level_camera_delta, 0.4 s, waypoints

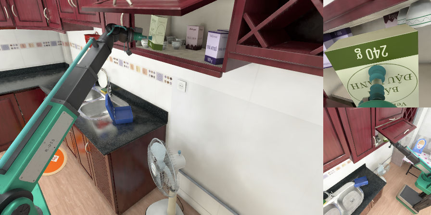R -48 123 989, 94 13 32, -32 -4 95, 0. Camera 1705, 1 47 88, 100 -3 0

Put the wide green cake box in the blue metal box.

R391592528489467525500
